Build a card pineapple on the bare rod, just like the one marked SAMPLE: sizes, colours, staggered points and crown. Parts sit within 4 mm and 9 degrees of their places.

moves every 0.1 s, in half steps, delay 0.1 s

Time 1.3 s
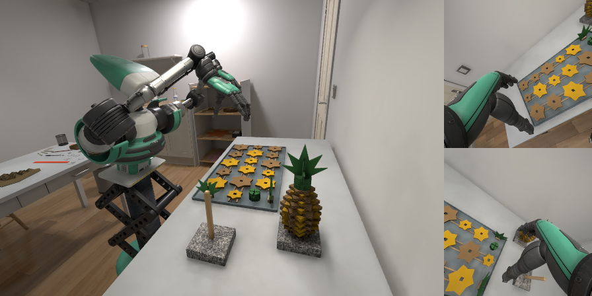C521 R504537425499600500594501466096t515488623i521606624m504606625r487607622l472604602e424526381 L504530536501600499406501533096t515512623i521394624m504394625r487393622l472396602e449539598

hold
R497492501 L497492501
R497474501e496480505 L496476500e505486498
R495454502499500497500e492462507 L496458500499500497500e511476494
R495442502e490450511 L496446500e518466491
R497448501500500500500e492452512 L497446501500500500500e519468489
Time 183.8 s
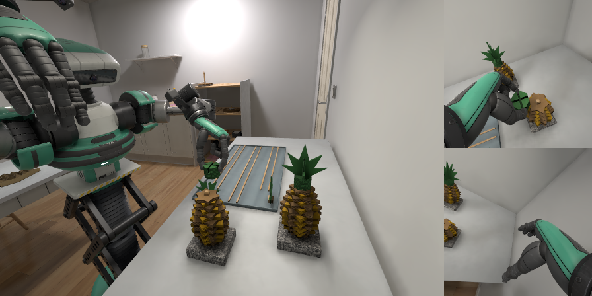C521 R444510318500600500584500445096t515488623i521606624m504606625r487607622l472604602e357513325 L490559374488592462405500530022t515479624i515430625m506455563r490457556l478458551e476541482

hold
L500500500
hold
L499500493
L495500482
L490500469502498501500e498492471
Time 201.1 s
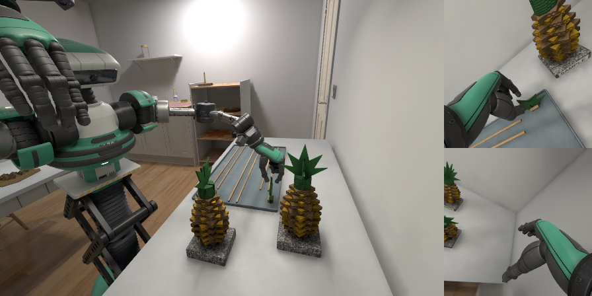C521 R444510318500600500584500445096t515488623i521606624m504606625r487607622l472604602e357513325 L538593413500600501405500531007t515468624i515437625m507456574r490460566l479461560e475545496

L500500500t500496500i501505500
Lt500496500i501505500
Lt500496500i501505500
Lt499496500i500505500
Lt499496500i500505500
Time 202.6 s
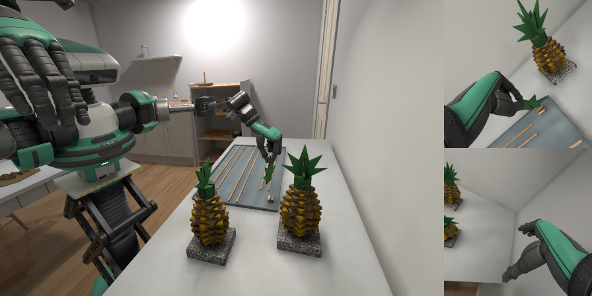C521 R444510318500600500584500445096t515488623i521606624m504606625r487607622l472604602e357513325 L534567410508600501415506552000t515460624i516446625m507456568r491460561l479461555e475536498

L446414459503540488500t502489497m500500497r499500497l500499498
L440420454503538488500
L431426450503538488500m500500497r500499498l500499498e501470478
L426430445503538488500e500468476
L423432444503540488500
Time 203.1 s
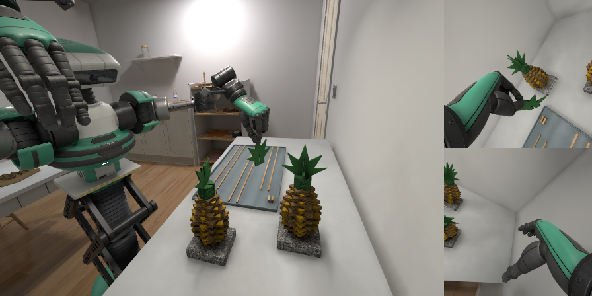C521 R444510318500600500584500445096t515488623i521606624m504606625r487607622l472604602e357513325 L520547399518598499438512577000t515460624i516446626m507456564r490460558l479459552e476529494

L423434444501538487500m500499499r499499499l500499499
L425432443501538487500
L425434443503538488500
L424432445503538488500t503489496r500498499
L423434444503538488500e491464454
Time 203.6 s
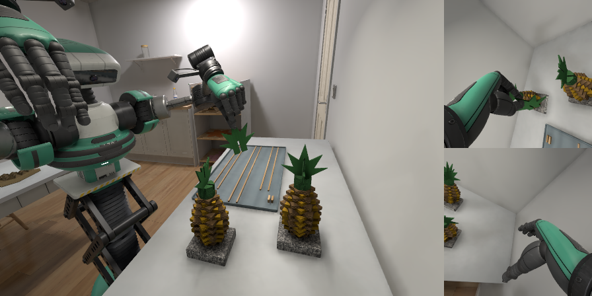C521 R444510318500600500584500445096t515488623i521606624m504606625r487607622l472604602e357513325 L502530384528596494468515594000t515460624i516446626m507455563r490459557l478458551e475523483

L426440445503540488500
L430452447503540488500
L436476452501538487500
L443500458501538489500
L452528466501538489500
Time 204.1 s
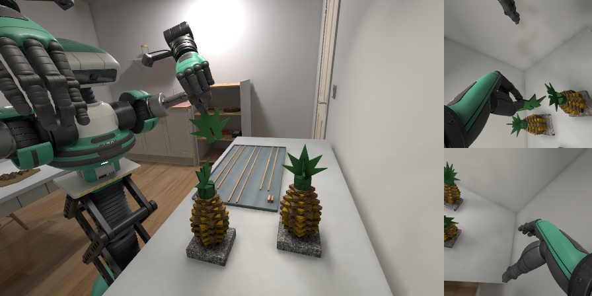C521 R444510318500600500584500445096t515488623i521606624m504606625r487607622l472604602e357513325 L484518370535593486502514599000t515460624i516446626m507455563r490457556l478458551e473518473

L462544473502534490500
L473548483502528492500
L483542490501520494500
L493526497
hold
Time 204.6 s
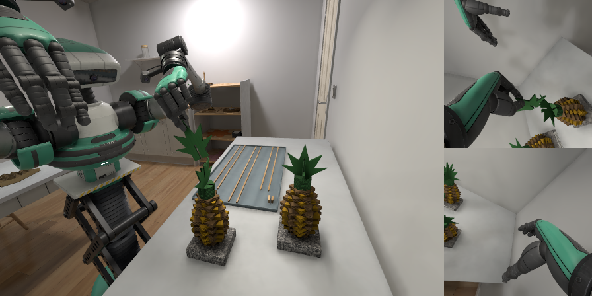C521 R444510318500600500584500445096t515488623i521606624m504606625r487607622l472604602e357513325 L477528365538590479527511596000t515460624i516446626m507455563r490457556l478458551e474524471

L500500500
hold
hold
L497510501
L497522501500498500500e502500510
L499528502e503504512
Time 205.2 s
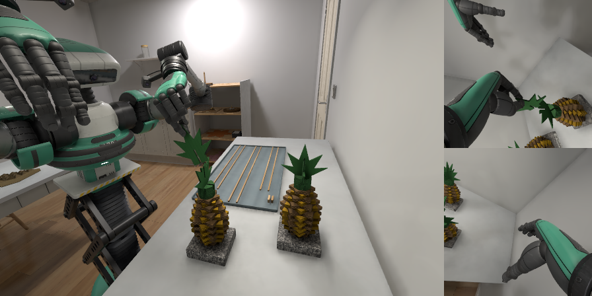C521 R444510318500600500584500445096t515488623i521606624m504606625r487607622l472604602e357513325 L477531364538590479527511596000t515460624i516446626m507455563r490457556l478458551e474525472

L499520502500498500500e503508508
L499514502
L500504500
hold
hold
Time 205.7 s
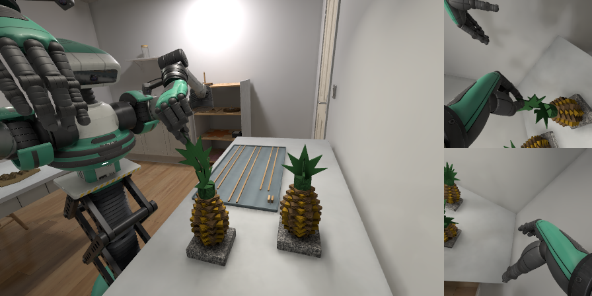C521 R444510318500600500584500445096t515488623i521606624m504606625r487607622l472604602e357513325 L477534365538590479526511596000t515460624i516446626m507455563r490457556l478458551e475526473

hold
L500508500501500503500
L502516501
L501514503501500503500
L504510502501500503500
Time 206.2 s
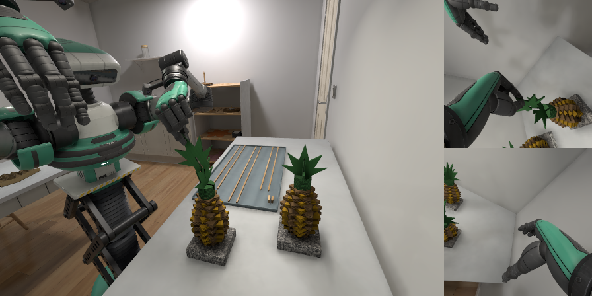C521 R444510318500600500584500445096t515488623i521606624m504606625r487607622l472604602e357513325 L476535365537590479526512596000t515460624i516446626m507455563r490457556l478458551e475527473

hold
hold
L503510499
L503510499504500502500
L504512497505502504500
L507516494507502508500
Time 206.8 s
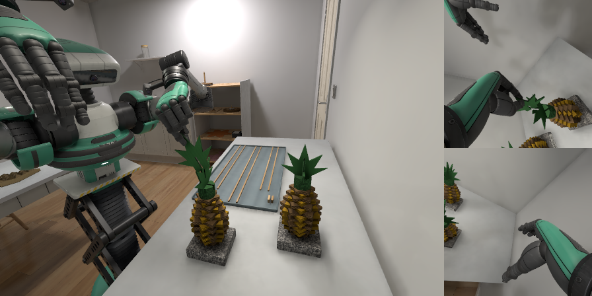C521 R444510318500600500584500445096t515488623i521606624m504606625r487607622l472604602e357513325 L476535365536591479526511596000t515460624i516446626m507455563r490457556l478458551e475527473

L511518496508502511500
L510514498507502510500
hold
hold
Lt500490496
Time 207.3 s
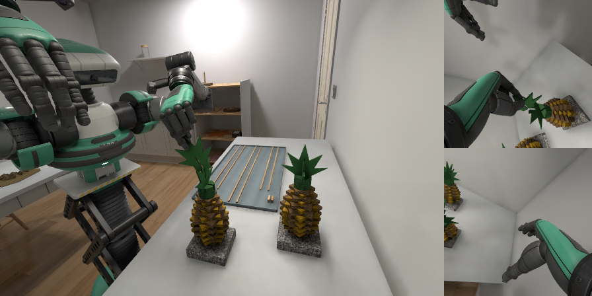C521 R444510318500600500584500445096t515488623i521606624m504606625r487607622l472604602e357513325 L478538364530594483527509596000t516460624i516446626m507455563r490457556l478458551e475528471

L500502500
hold
hold
hold
L503502499
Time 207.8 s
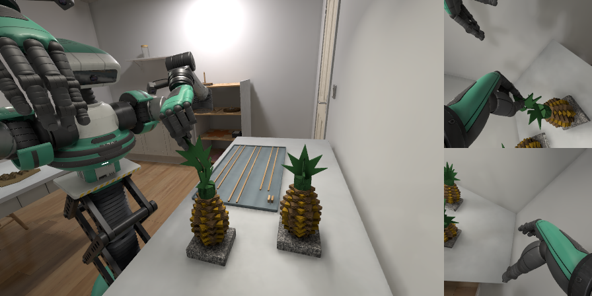C521 R444510318500600500584500445096t515488623i521606624m504606625r487607622l472604602e357513325 L477538364530594483527509596000t516460624i516446626m507455563r490457556l478458551e475528471

hold
hold
hold
L495490502
L492482503502500501500
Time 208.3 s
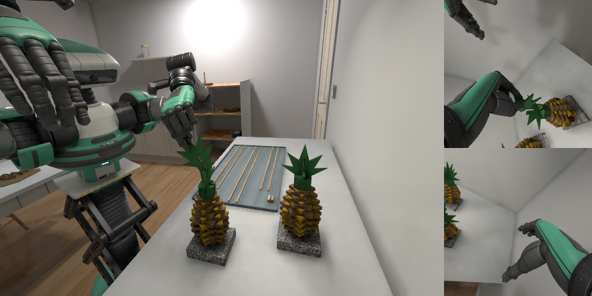C521 R444510318500600500584500445096t515488623i521606624m504606625r487607622l472604602e357513325 L478538364530594483527509596000t516460624i516446626m507455563r490457556l478458551e475528471

L496480503504500506500
L504484502503500512500
L509488500504500515500
L509490500506500516500
L507492499507500514500
